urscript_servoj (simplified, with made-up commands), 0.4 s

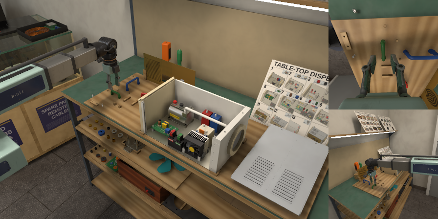R joints -6 88 113 113 0 -88 -84, 731 71 83, 0 0 -100, 100 0 0, 38. Torso joints 701. Base. Camera -33 -926 829, 61 52 -60, 63 -77 -2
servoj([-0.1041, 1.5413, 0.113, 0.113, -0.0015, -1.5444, -1.4699])
rq_move(153)
set_torso([0.701])
set_base([0.000, 0.000, 0.0000])

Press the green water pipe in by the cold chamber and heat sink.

servoj([-0.1027, 1.5174, 0.113, 0.113, -0.0004, -1.5199, -1.4717])
